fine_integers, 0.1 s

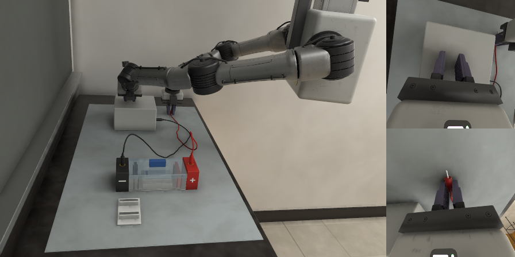R 545 -264 14, 2 -8 -100, -96 -29 0, 11. L 704 -104 122, 17 -69 -70, -97 -24 0, 24. Base. Camera 392 1192 573, 2 -92 -40, -99 -7 10
54543,-26449,1427,24829,-18355,1055,1108,70400,-10422,12187,19926,-15549,8299,2389,0,0,0

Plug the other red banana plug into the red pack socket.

54261,-26158,3041,25316,-17709,1077,0,69933,-10262,10505,20028,-15550,8112,2404,15,6,6
